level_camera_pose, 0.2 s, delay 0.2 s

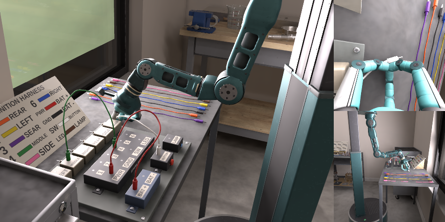R -128 591 1067, -19 86 47, 64 -26 73, 0, tips 0 -9 137, 4 2 137, -8 4 136. Base. Camera 1397, 3 46 89, 100 -6 0
R468648517481586547564474573000t500500500i500500500m500500500 B500500500

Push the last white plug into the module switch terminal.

R468647516481586547564474572000t500507494i489494491m510494492
